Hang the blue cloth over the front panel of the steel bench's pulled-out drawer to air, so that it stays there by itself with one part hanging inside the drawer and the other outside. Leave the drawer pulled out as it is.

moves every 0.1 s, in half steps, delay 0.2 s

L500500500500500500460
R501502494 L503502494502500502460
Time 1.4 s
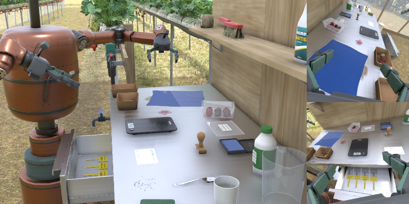C517 R418580592577553535541501409138e303595598 L509592758503552415400494493138e436567864

R504504482 L506506485503498504460
R511510461500502500500 L515512464507492511460
R521516436 L526520443510486515460
R525522417500504500500 L531526434513478522460
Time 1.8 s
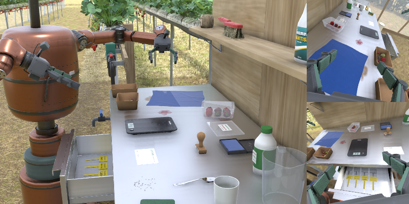C517 R419580590577553535541501409138e303595597 L510593757502553415401492493120e437566863

R529524405500504500500 L531528432515472522463
R529526401500506500500 L526528439517468522500
R530526399 L519526448519464521500
R530526397498506500500 L516524456519462521500
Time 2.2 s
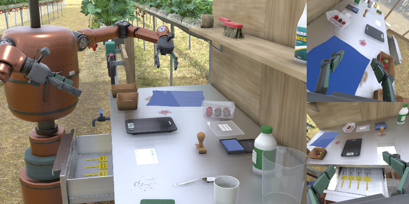C517 R423584577577553534540501408138e309593597 L515597745505560420404481480083e444557857

R530526395498506500500 L511522461520460519500
R530526397498508500500 L507520465520460517500
R529526401 L504518468520460515500
R524522412 L500516470520460515500
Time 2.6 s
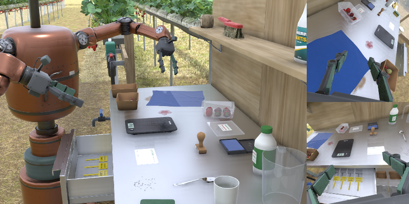C517 R428588560578553533538501408138e319588595 L517602738513570429413474458069e450550851

R519518434498506502500 L500516472520460515500
R512510459 L497516473520458513500
R505504478 L496516473522458513500
L496514473523458511500
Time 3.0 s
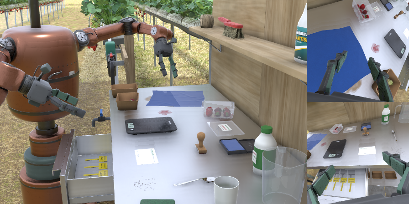C517 R432592546579553531536501407138e332579595 L517605733522579442428473436069e455550845

L496514471523458511500
R500500500500500500500 L494516471523458509500
L492516467523460509500
L493516463523460507500
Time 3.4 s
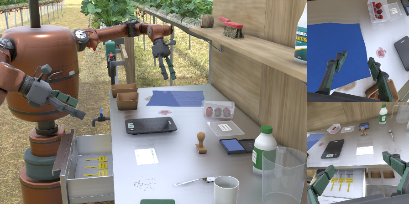C517 R432592544579554530535501406138e334577595 L516608728528587459447478418069e462553837

R500500500 L494516457525460507500
L494518453526460505500
L493516449524464503500
L494514451520470501500
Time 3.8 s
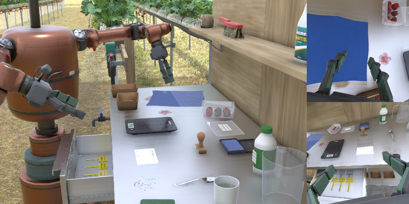C517 R432592544579554530535501406138e334577595 L515611722531592478469488406069e471557822

L495510459516478500500
L497506473510486499500
L498504486
L499502496
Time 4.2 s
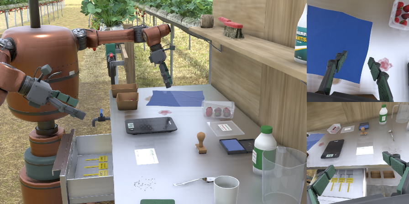C517 R432592544579554530535501406138e334577595 L515613714532594494485499401069e477560805

hold
hold
hold
L504512501
L510528501
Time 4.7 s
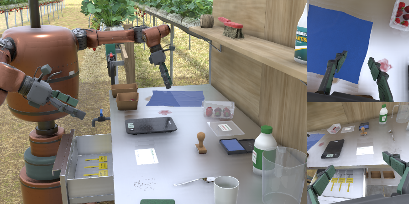C517 R432592544579553530535501406138e334577595 L515614713533594496487500401069e478560801

L518554500
L526574499
L529586498
L528586500
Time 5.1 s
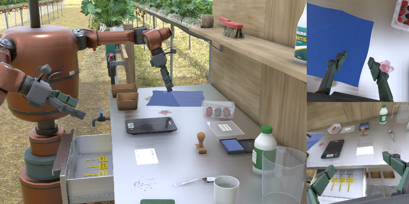C517 R432592544579553530535501406138e334577595 L516619713532594496487500401069e478562801

L518574500
L512558502
L504542501
L502532500
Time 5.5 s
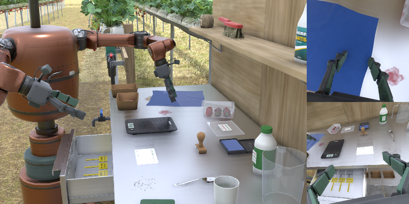C517 R433592544579554530535501406138e334577595 L521633712532595496487500401069e478568800

L500520500
L500514502
hold
hold
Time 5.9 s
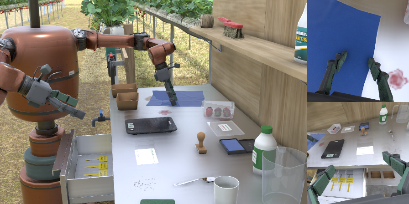C517 R432592544579553530535501406138e334577595 L521637712533594495487500401069e478570800

L500510502500500500490
L500506502500500500490
L500506502500500500490
L500506502502500502490
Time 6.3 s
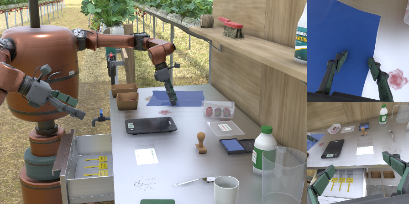C517 R432592544579553530535501406138e334577595 L521637712533594495487500401067e478571800

L500508502502500502490
L500508502500500500490
L500508502500500500490
L500508502500500500490
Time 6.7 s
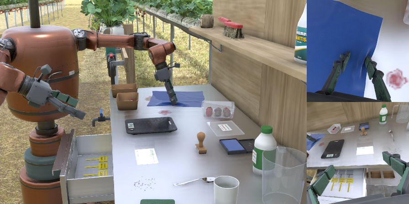C517 R432592544579553530535501406138e334577595 L521636712533594495487500401049e478570799

L500508502502500500490
L500508502502500500490
L500508502500500500490
L500508502500500502490
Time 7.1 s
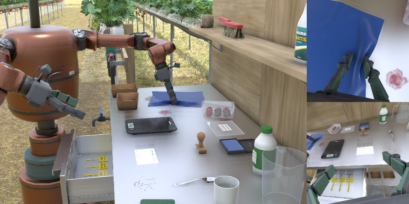C517 R432592544579553530535501406138e334577595 L521636712533594495487500401030e478570800

L499508504500500502490
L500508502502500502490
L500506502502500500493
L498506502500500500495
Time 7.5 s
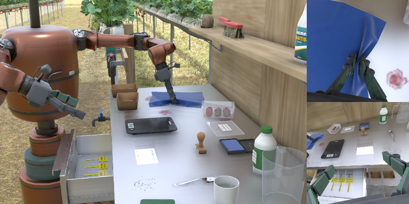C517 R432592544579553530535501406138e334577595 L521636712533594495486499401013e478570800

L500504502500500500500
hold
hold
L500488502
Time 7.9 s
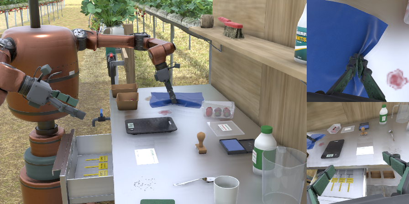C517 R432592544579553530535501406138e334577595 L521637712533594495486500401003e478571800

L500472502
L500442502
L498416502
L497396504500504500500
L497384506500506500500
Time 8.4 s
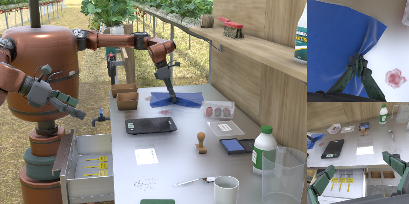C517 R433592544579554530535501406138e334577595 L521633713533594495486500401003e478569800

L499378506500510498500
L499370506500514498500
L499366508500518498500
L499364508498520498500
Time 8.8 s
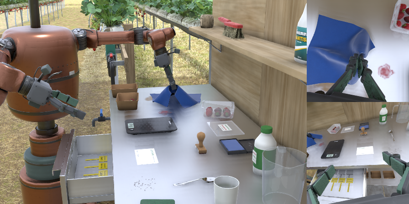C517 R432592544579553530535501406138e334577595 L521615713533594494484500401003e478561801

L499364510498520498500
L499364510498520498500
L499362510499520496500
L497364508501520496500
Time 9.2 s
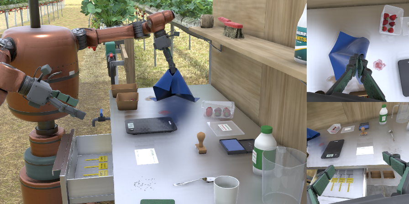C517 R432592544579553530535501406138e334577595 L521593714533594490473499404003e477552802

L497372508500518498500
L499386506500516498500
L499412506500512498500
L499440504498510498500
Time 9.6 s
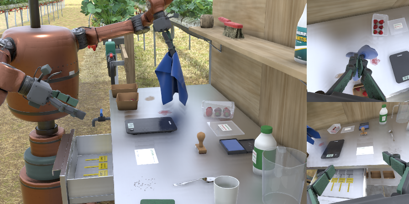C517 R432592544579553530535501406138e334577595 L521570716534593486462499408003e476543802

L500466502
hold
hold
hold
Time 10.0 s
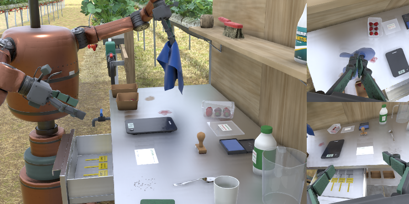C517 R432592544579553530535501406138e334577595 L521558717533593483456499410003e476538800

hold
hold
hold
hold
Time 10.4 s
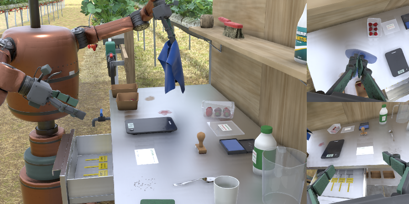C517 R432592544579553530535501406138e334577595 L521557716533593483456499410003e476538800

hold
hold
hold
hold
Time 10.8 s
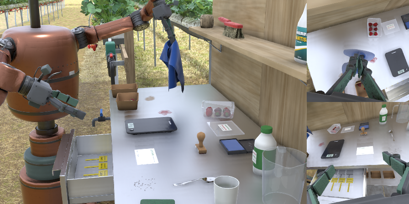C517 R432592544579553530535501406138e334577595 L521557716533593483456499410003e476538800

hold
hold
hold
hold
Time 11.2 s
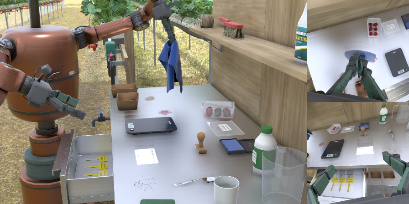C517 R432592544579553530535501406138e334577595 L521557716533593483456499410003e476538800

hold
hold
hold
hold
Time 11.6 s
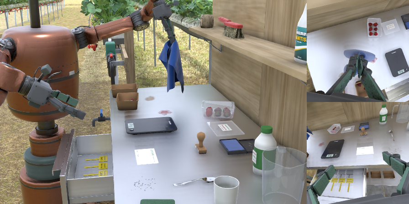C517 R432592544579553530535501406138e334577595 L521557716533593483456499410003e476538800

hold
hold
hold
hold
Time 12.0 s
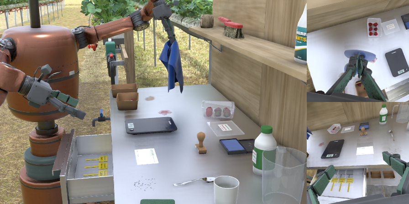C517 R432592544579553530535501406138e334577595 L521557716533593483456499410003e476538800

hold
hold
hold
hold
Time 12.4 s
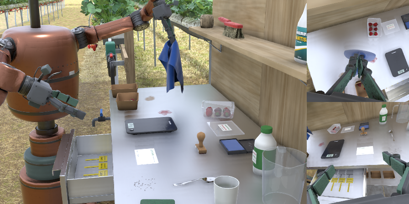C517 R432592544579553530535501406138e334577595 L521557716533593483456499410003e476538800

hold
hold
hold
hold
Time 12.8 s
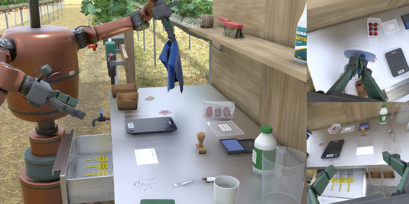C517 R432592544579553530535501406138e334577595 L521557716533593483456499410003e476538800

hold
hold
hold
hold
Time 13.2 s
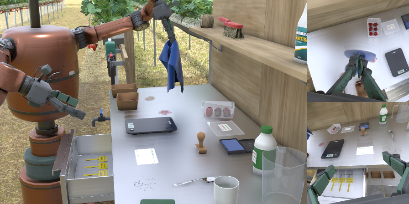C517 R432592544579553530535501406138e334577595 L521557716533593483456499410003e476538800

hold
hold
hold
hold
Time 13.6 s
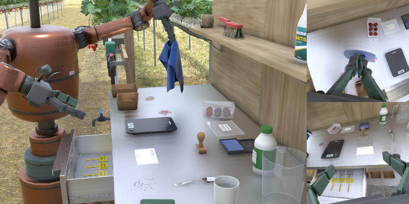C517 R432592544579553530535501406138e334577595 L521557716533593483456499410003e476538800

hold
hold
hold
hold
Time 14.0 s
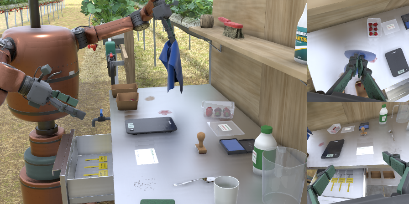C517 R432592544579553530535501406138e334577595 L521557716533593483456499410003e476538800

hold
hold
hold
hold
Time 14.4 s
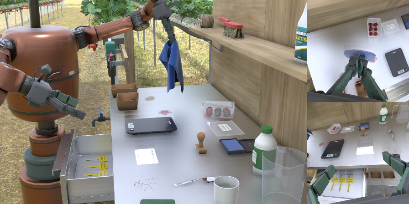C517 R432592544579553530535501406138e334577595 L521557716533593483456499410003e476538800

hold
hold
hold
hold
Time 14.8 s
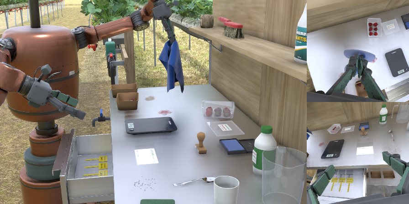C517 R432592544579553530535501406138e334577595 L521557716533593483456499410003e476538800

hold
hold
hold
hold
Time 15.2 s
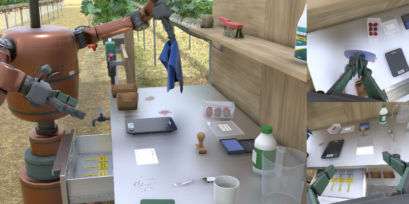C517 R432592544579553530535501406138e334577595 L521557716533593483456499410003e476538800

hold
hold
hold
hold
